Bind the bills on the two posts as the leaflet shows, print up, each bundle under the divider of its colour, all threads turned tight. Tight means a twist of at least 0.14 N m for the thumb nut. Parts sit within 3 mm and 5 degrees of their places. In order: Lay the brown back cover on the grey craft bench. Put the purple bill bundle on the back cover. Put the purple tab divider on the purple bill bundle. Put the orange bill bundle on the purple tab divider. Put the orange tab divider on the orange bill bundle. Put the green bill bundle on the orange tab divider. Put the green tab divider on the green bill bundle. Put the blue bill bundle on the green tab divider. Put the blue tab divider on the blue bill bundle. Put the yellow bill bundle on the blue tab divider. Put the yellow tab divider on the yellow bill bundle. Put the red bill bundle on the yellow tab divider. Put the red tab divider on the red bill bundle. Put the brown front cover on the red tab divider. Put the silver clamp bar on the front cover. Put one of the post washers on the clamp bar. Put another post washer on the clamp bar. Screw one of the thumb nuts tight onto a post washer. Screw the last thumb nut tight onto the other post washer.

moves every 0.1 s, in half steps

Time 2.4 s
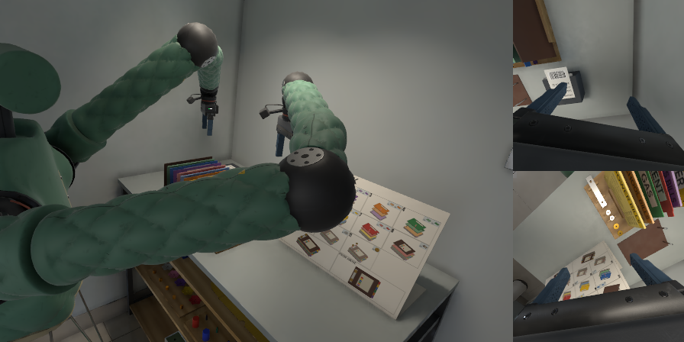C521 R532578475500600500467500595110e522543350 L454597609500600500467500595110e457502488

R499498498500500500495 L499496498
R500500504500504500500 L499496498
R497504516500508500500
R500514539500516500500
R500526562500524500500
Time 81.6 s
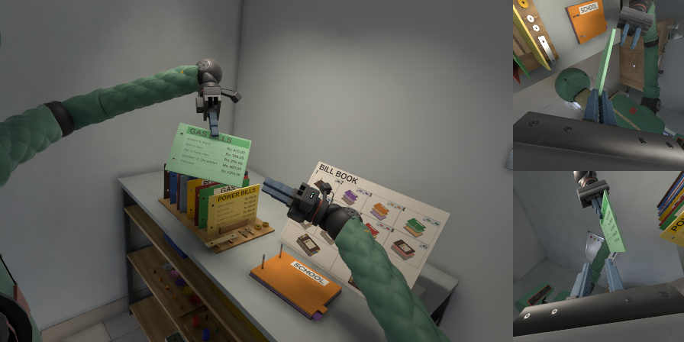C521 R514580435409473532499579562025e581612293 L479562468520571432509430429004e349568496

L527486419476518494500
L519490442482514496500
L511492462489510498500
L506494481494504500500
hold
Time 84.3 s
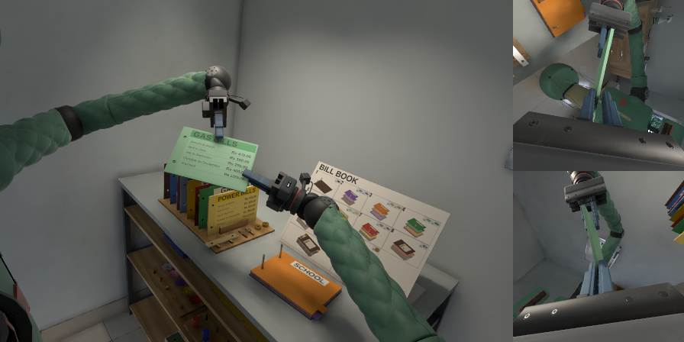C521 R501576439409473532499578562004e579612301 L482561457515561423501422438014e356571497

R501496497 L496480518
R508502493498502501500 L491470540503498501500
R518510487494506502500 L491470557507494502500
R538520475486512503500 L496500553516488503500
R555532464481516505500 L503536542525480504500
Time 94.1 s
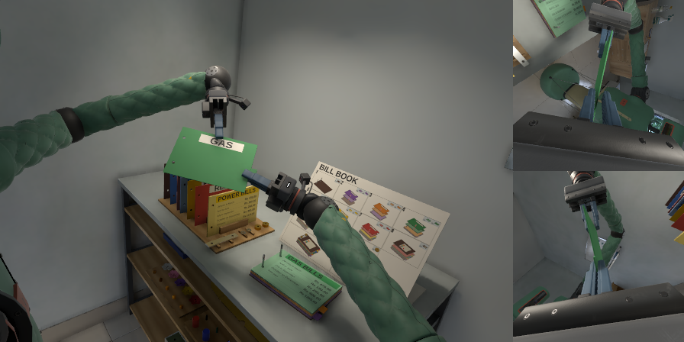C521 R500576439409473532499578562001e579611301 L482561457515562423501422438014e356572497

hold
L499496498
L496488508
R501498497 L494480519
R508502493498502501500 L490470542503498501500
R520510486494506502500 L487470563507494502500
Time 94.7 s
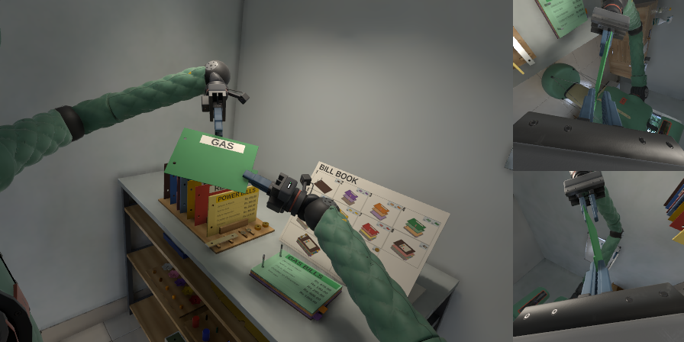C521 R502577439410473533499579561001e579611300 L481557464516563424502423437014e356571497

R540522474488510502500e510496453 L485500568517488504500
R556532466482516503500 L483534564526480505500
R568540459478520504500 L482552560530478506500
R577548454474522505500 L481556563532476505500
R579550453474522505500 L484556559532478505500
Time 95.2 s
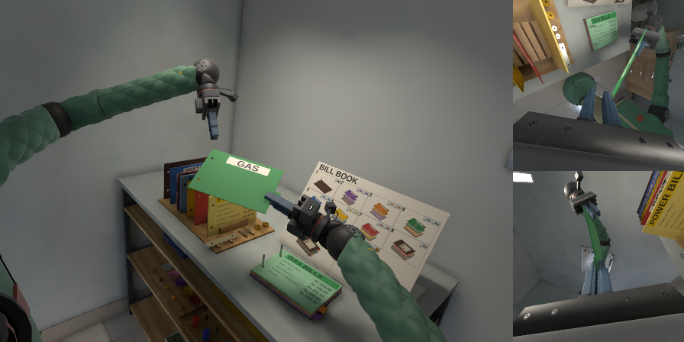C521 R518587430418478552505589545001e583609279 L476568482525579444518440422014e347569495

R581552455474522505500 L483558562532476505500
R579550453474522505500e504474415 L482556565530476506500
R579548453474522505500 L481556563530478506500
R582550452474522504500 L481556563532478505500e479498495
R582554452472522504500 L482554565532476505500
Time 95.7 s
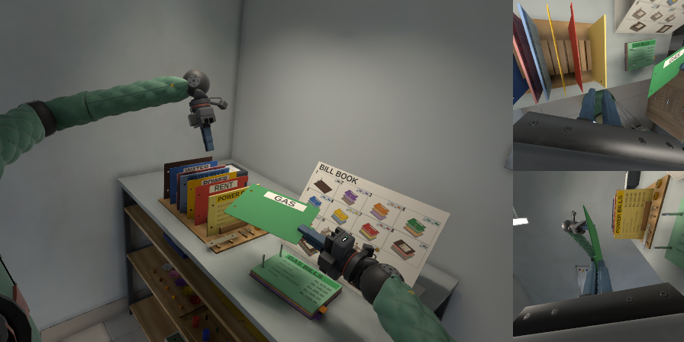C521 R540602418431491572508598520001e584602254 L471584499529592474538464415014e337569493

R579550453474522505500 L481550563531476503500
R579552453474524505500 L479554563532476505500
R573556456476522505500 L479554563532478505500
R562560462480518503500e494480468 L479552563530478506500
R543564473485512501500 L481546558527478505500
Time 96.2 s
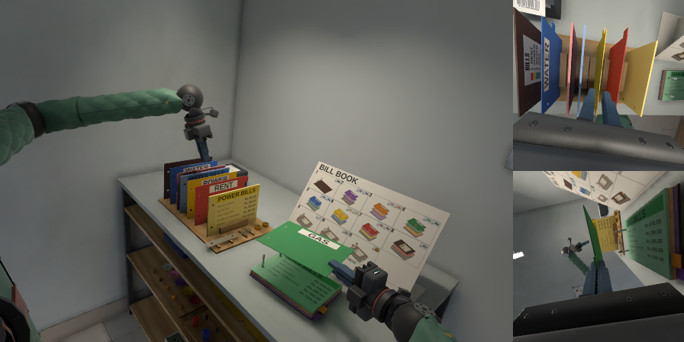C521 R559617407446505584505600498001e582595237 L466598517527596506557489418014e329570491

R526562484492506501500 L482540549525482504500
R512554491 L486530537520486503500
R505534496498502501500 L489516523513490501500
R499512498 L495504508
hold
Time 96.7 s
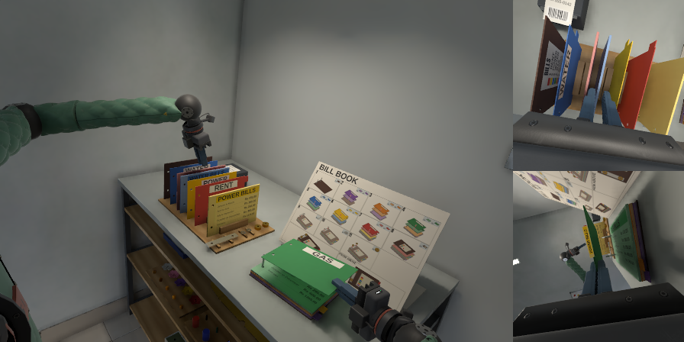C521 R562628406448507585505600494001e581597235 L463605524524595520564500423014e327571490

hold
hold
R488500509 L504506499
R477502517 L506516498503500501500
R472504521 L506522500
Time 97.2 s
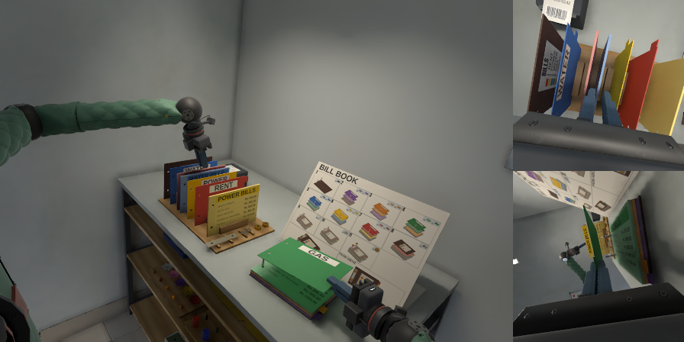C521 R558628408448507585505600494001e581598237 L464607524523595521564501423014e328572490

R475504520502502499500 L505520502
R485508510 L507526506
R492512501500500500500 L508534505
R499524498497500499500 L508532504
R499532498497500497500 L507522502
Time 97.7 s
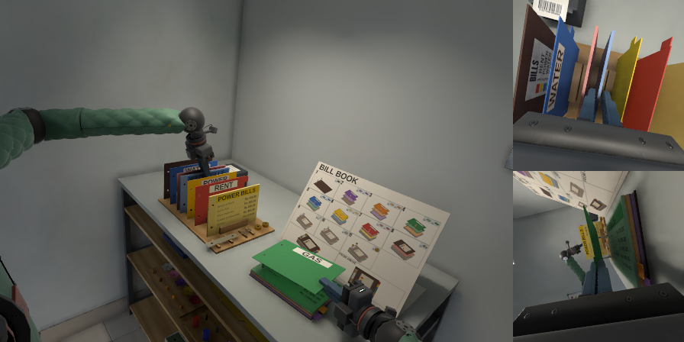C521 R556633411449509586506600493001e581601240 L466616526523595521564501423014e329574491

R499532498496500495500 L503510501
R499528498
R499516498497500499500
R499506498499500498500
hold
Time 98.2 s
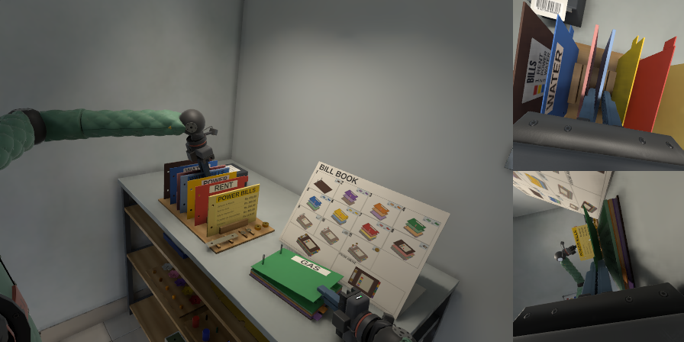C521 R556639411449511585508599492001e581602241 L466617526523595521564501423014e329575491

hold
R499496498500500500528 L501496497500500500486
hold
hold
L499496496
R500498496 L499494496
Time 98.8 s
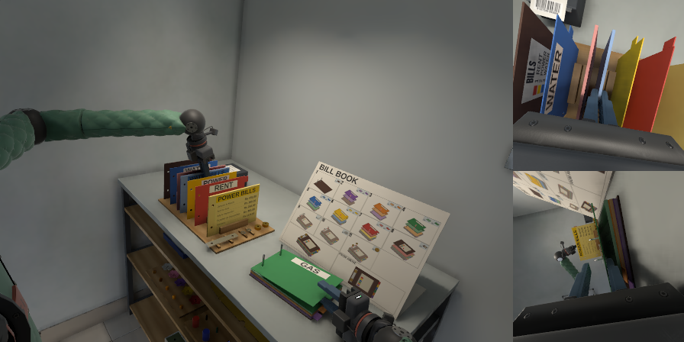C521 R556638411449512585508599491029e581602241 L467617526523595521564501423004e330575491

R508496486 L499484498
R517494477 L499468498
R530490461e498484477 L499442498e515484505
R537480450 L499418496e520476507
R535446451 L499398496
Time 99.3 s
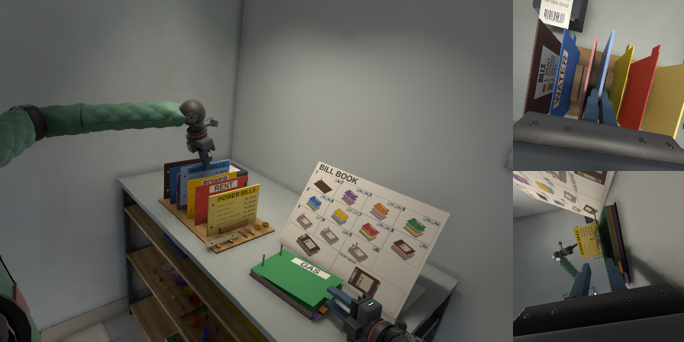C521 R561636404449512585508599491029e580598234 L467606526523595521564501423004e330571491

R522416462503498501500 L499392498
R497400486508492499500 L500388500
R471404509516486498500 L501390497
R446418533523480498500e513514553 L504396483493504498500
R434432546526476496500e515528575 L509408467487508499500
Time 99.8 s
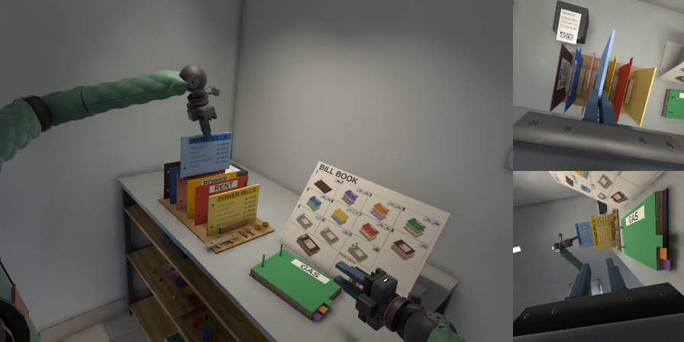C521 R558614402442504581510600502029e581593233 L467579525524595519564499423004e335564493

R426438553531474497500e515540584 L514436446480514497500
R427442551529476498500 L516470428474520495500
R425440552529476498500 L517484421472522493500
R425440552528476496496 L517486419470524494500
R425442550530474495500 L518486418470524494500
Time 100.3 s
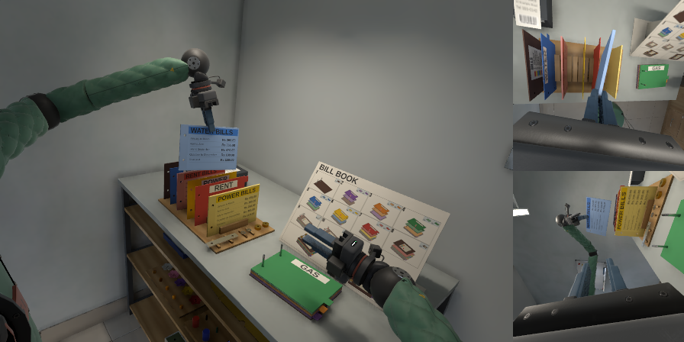C521 R539599417425487564509595530026e584602255 L471569508529595492549479415004e339563494

R430442548529476498500 L517488419470522494500e528510507
R428442548529476498500 L518486416470522494500e528510507
R430442548529476498500 L517486419470522494500e533514507
R435446544526478496500 L517486419470524494500e535516508
R443454536523480498500 L517486421470522494500e537516507
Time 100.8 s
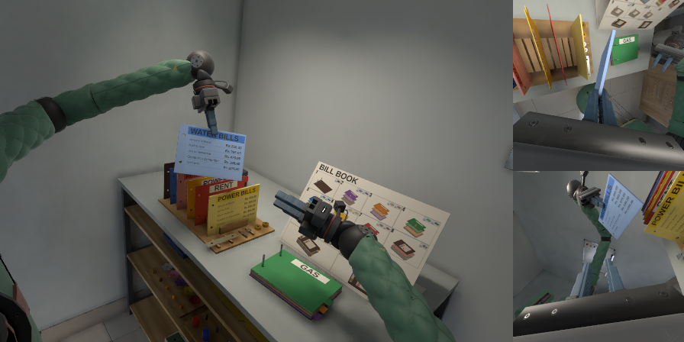C521 R521585430412475541502584555025e583609282 L476567488529588462530454416004e344566495

R459464526516486498500 L518482418468522495500
R473478514510492498500 L517484419470522494500
R489486504506496500500 L517484419471524496500
L515484420471524496500
L514484429473520495500
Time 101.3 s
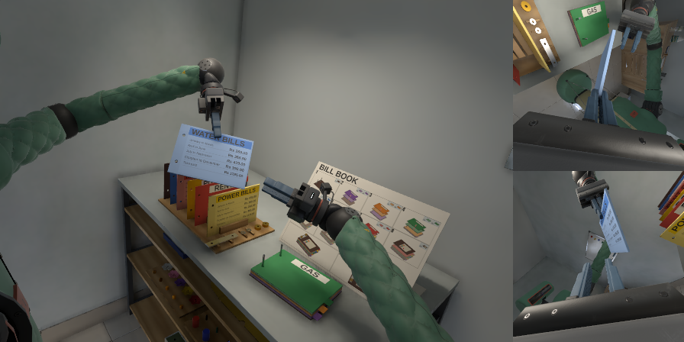C521 R514580435409473532498578562025e581610293 L480563467521573434511432428004e352570496

L512486436474518495500
L508488452482514496500
L504492471489508498500
L501494485
hold
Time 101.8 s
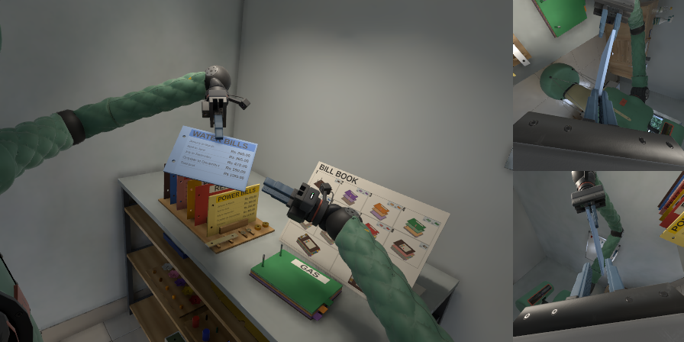C521 R514580435409473532498578562025e581610293 L482561457515562423502422438004e357574497

L500496496498500501500
hold
hold
R487494500e499496513
R472488506
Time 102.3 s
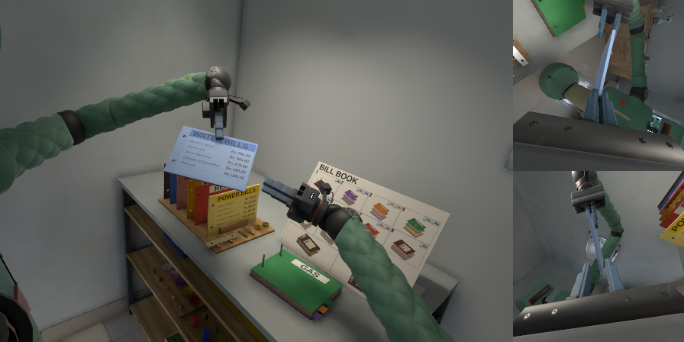C521 R513580435409473532498578562025e581610293 L483561457515561422502421438004e357574497

R454482513
R442480517
R450482515
R462486508498500501500
R484492502
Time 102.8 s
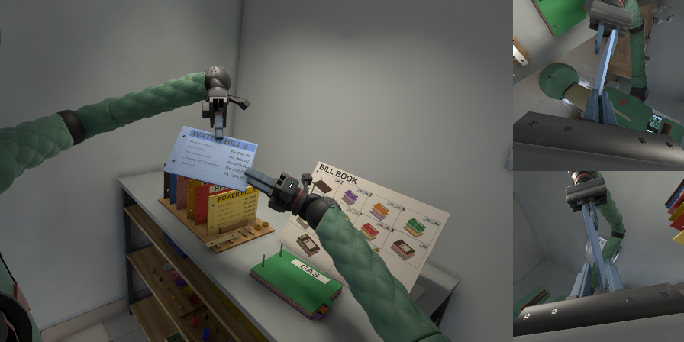C521 R501576439409473532498579562025e580610300 L482561457515561422502421438004e357574497

R495496498500500500500
hold
R501498497500500500475
R501496497
hold
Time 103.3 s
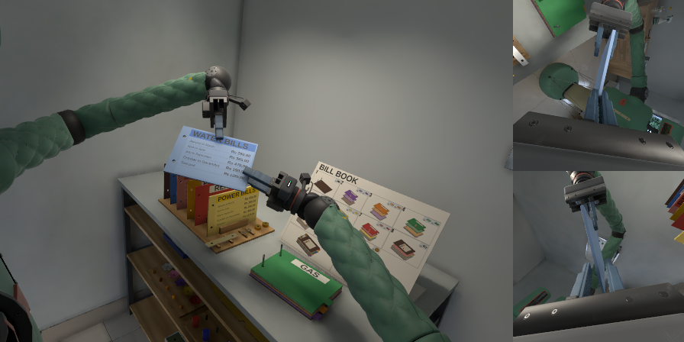C521 R501576439409473532498579561017e580609300 L482561457515561423502421438004e357574497

hold
hold
hold
L499496496500500500510
hold
hold
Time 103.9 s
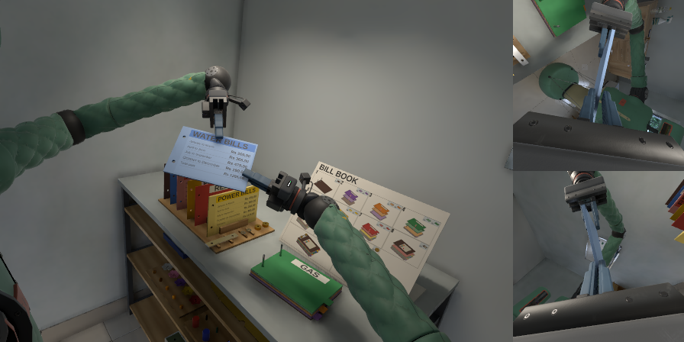C521 R501576439409473532498579561004e580609301 L482561457515561423502421438014e357574497

hold
L499494498
L498488507
R500498496 L497480520
R508502493498502501500 L490470542502498499500
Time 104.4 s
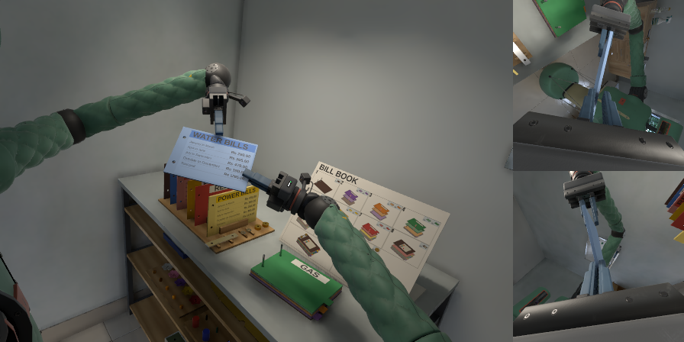C521 R501576439409473532498579561004e580609300 L482558460515561423502421438014e357573497

R518510487494506502500 L485470561506496500500
R538522475488512502500 L476500573516488503500e482486498
R555534464482516504500 L472534579526482505500e462490495
R567540458479520506500 L467552578530478506500e455496493
R577548454477522507500 L466558581530476506500e457500493
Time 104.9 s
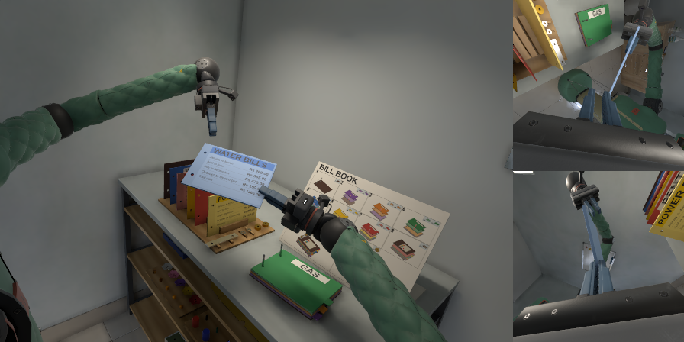C521 R514585432415477548504587548004e583608284 L475565481523575438514434426014e348570496

R581548455474522505500 L468556580529476504500
R581550455474522505500e506480412 L468556580531476503500
R579552453474522505500e503478416 L466556581532476505500
R579552453476522505500e499480423 L466556581530478506500
R582554452474522505500e497478424 L467556583530476506500
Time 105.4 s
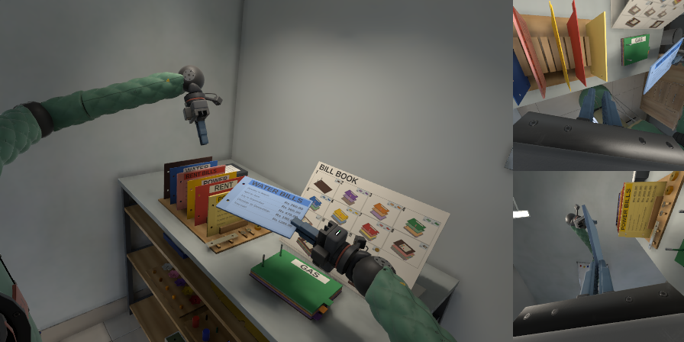C521 R536599420429487569507596525004e584603258 L466580504530589466534456416014e334570492

R580552451475522507500e495478429 L466556581532476505500
R580552451474524505500e494474432 L464554582532476505500
R579552453476522505500e493474443 L464552582532476505500
R575556455478520504500e493478453 L464552582532476505500
R564560461481518505500e493488464 L466552581530478506500
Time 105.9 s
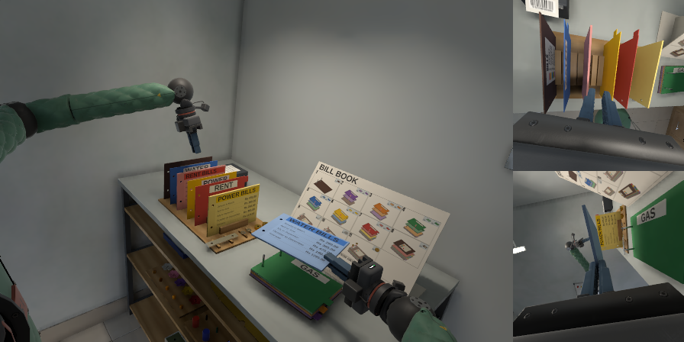C521 R556614408444502583505600501004e582595239 L456595526529596498554482417014e323570489

R543564473486514503500 L467548577527478505500
R526566484493508503500 L470542567525480504500
R512550491496502501500 L479528546520486503500
R504532494 L487516528513490501500
R500514496 L494506513
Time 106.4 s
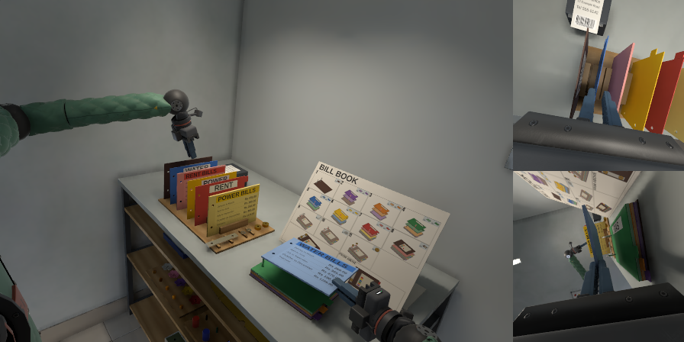C521 R562628405448506585504600495004e581597235 L451605540526595518565497424014e319572487

hold
R499496498
L500496496
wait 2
R488498509 L503506497
R477500519 L506516498
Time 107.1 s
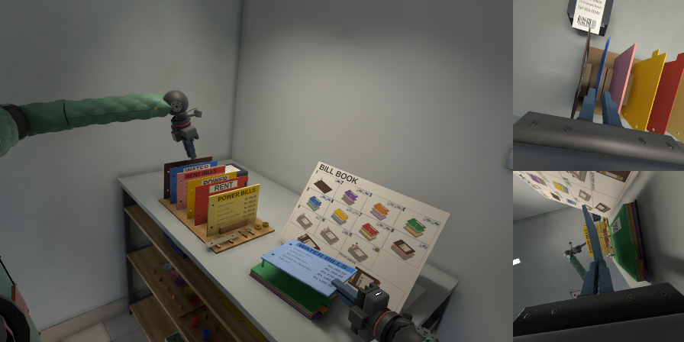C521 R561629406448506585504600495004e581598236 L451605540526595518565497424014e319572487

R472500523500502500500 L506520500
R474500521 L505520502
R483504511 L507526502
R494512502499500498500 L510534503
R501522497 L510532503
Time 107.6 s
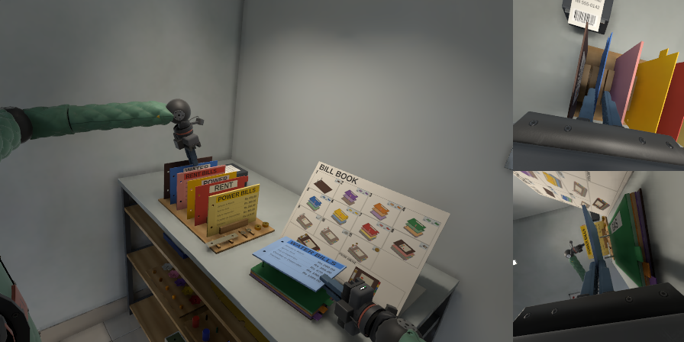C521 R556631411449508586505600494004e581600239 L453613541525595518565497424014e320574487

R499528498499500498500 L507520502
R499532496497500497500 L503508501
R499526496497500497500
R499520496
hold
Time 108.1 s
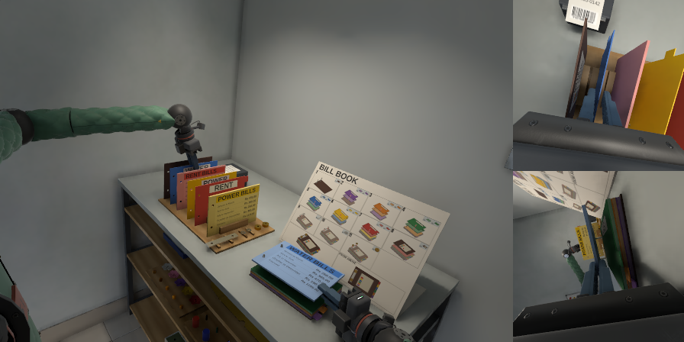C521 R556637411449508586506600494005e580603240 L453617542526595518565497424014e321575488

hold
hold
R499492498
R499480498497500499500e509478512
R499464498500500500500
R501456497501500502500
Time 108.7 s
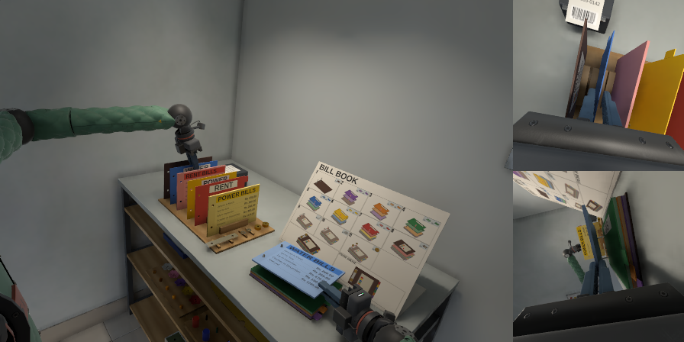C521 R556634411449509586506600493004e581600240 L454617542526595518565497424014e321575488

R501456497503500503500
R502466495
R510482488
R521494477503500501500
R527500471
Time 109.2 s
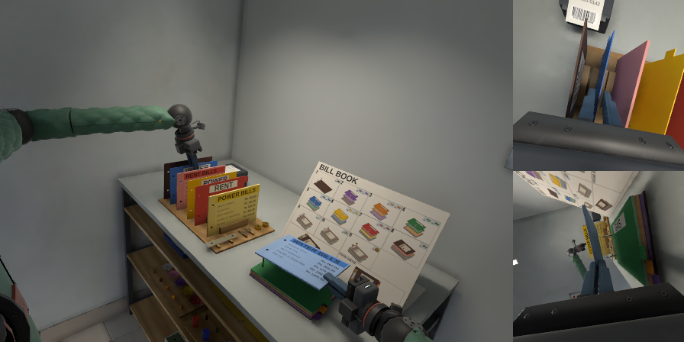C521 R558628409449507586504600494004e581597237 L454617542526595518565497424014e321575488

R526500471
R515498484
R504496494
hold
hold
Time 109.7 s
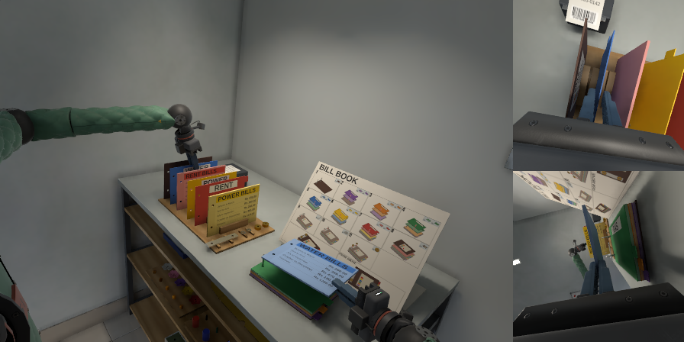C521 R562628405449507586504600495004e580597234 L453617542526595518565497424014e321575488

R488498509
R477500517
R471502524
R476504522
R485506512500498500500
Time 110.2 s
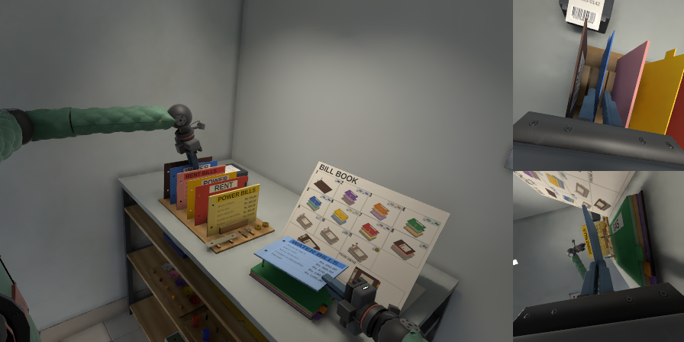C521 R556629410449507586504600495004e581599239 L454617542526595518565497424014e321575488

R494512502499498498500
R499522498499500498500
R499528496499500498500
R499530496497500497500
R499526498497500497500
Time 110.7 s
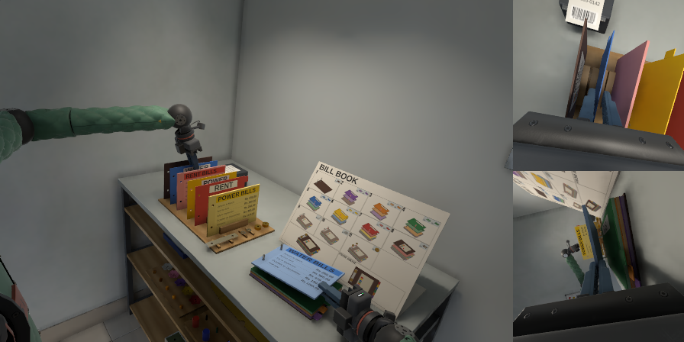C521 R556637411449510585507599492004e581601240 L454617542526595518565497424014e321575488

R499514498
hold
hold
hold
R501498497502500499524 L500496496501500502486
hold
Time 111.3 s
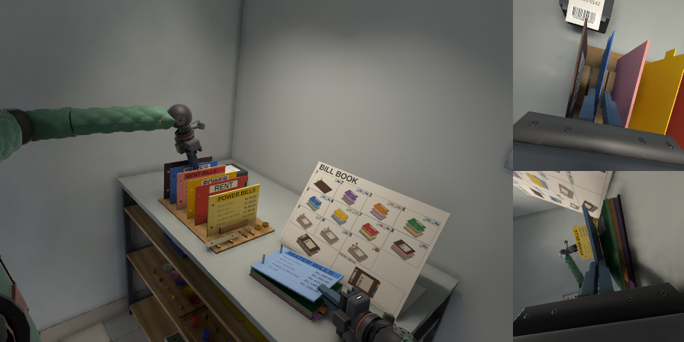C521 R556638411449511585508599492004e581601241 L453617542525595518565498424006e321575488

hold
R499496498 L499496498
hold
hold
R504496492 L499488498
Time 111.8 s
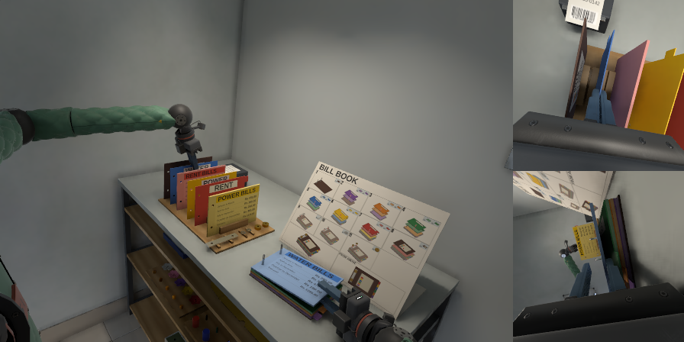C521 R556638411449511585508599492028e581602241 L454617542525595518565498424001e321575488

R511496483e501494497 L499474498
R522492468 L499450498
R534486453 L500422496
R537466450 L500400496e521476509
R532432454 L500386496
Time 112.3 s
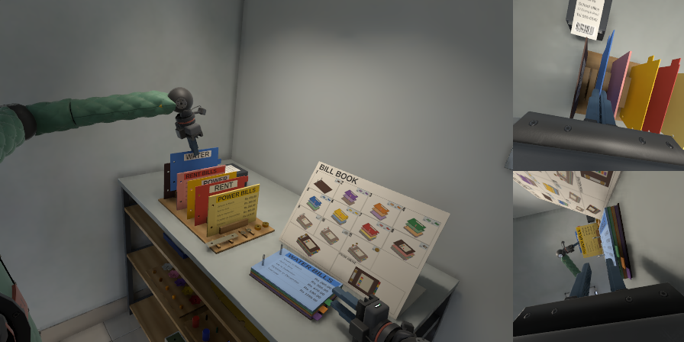C521 R563633401449511585508599492028e580597233 L454599542525595519565498424001e323572488

R511406472504496500500 L501380497
R486400497512490498500 L501382497
R461412521520484497500e512502538 L506396481496504500500
R440428540525478497500 L517414453486512497500
R431438549527476498500 L528440426479518495500
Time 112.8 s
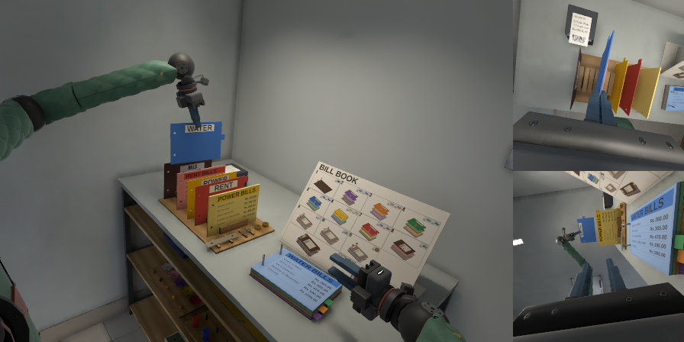C521 R555611405438500578510599508028e581593235 L456573536527596511560492421001e329565491

R427442551529476498500 L531466407473522495500e531494510
R425440552528474496500 L535480395471524496500
R427440551528474496500 L535484393468524495500
R428442548529476498497 L533486396468524495500
R427442549529476498500e503534606 L535486393468526495500
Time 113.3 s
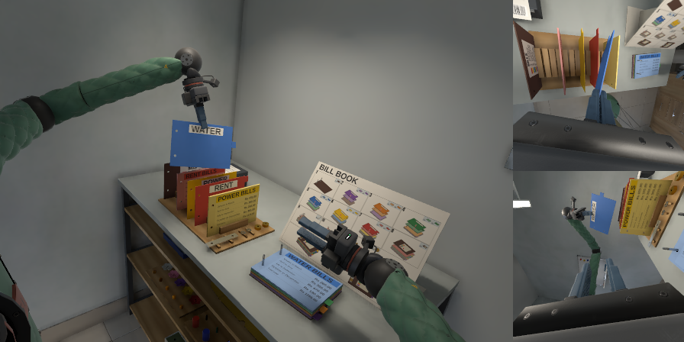C521 R535596419422483560507593536028e584603257 L466568509530593478541467415001e335565493

R427442549529476498500e502526613 L536486390468526495500
R430444548528476496500 L533486396468524495500e545512511
R431444545528478496500 L533482394468524495500e547516510
R436446541526478496500 L532482392468526495500e551518511
R448460532521482499500 L534484391467526493500e553522510
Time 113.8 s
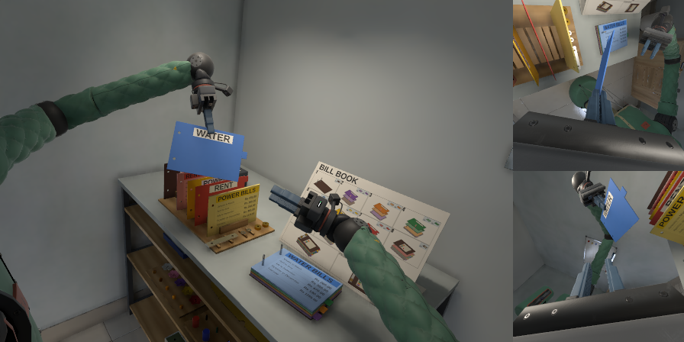C521 R517582432410474536500581558025e583607284 L474565482525581447520442421001e344568495

R465472522513488500500 L535484393467524493500
R484482508506494500500 L530482399468524495500
R494490500 L530482403471524496500
R499496496502500499500 L524486423475518496500
L515490448484512497500
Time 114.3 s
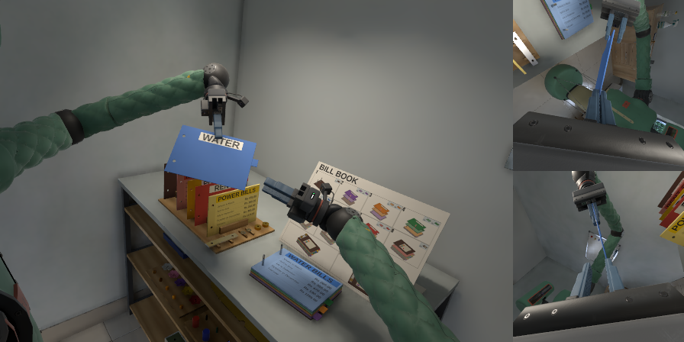C521 R514580434409473531498578562025e582608292 L482561459516564425503424436001e356574497

L506494470491506499500
L501494487496502500500
hold
hold
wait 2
L500498496
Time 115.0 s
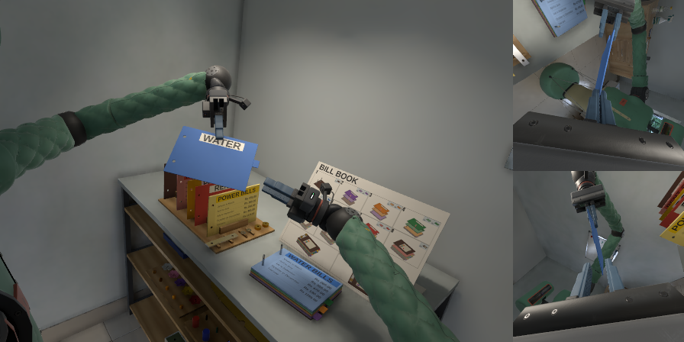C521 R514580434409473532498578562025e582608292 L483561457515562423502422438001e358575497

R500498496 L500498496
hold
hold
hold
R488494502
R471488509
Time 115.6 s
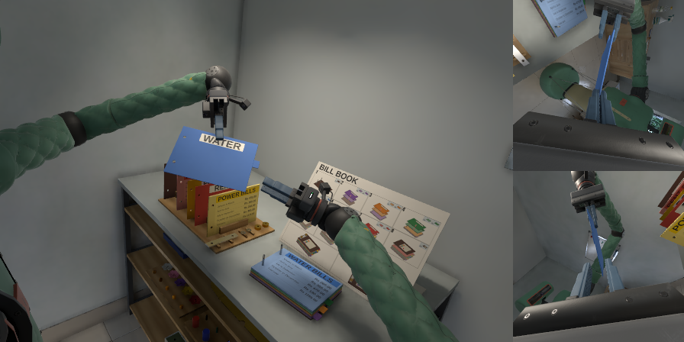C521 R513579435409473532498578562025e582608293 L483561457515562423502422438001e358575497

R452484516
R442480517
R448482515
R464486511 L500496496
R482492504
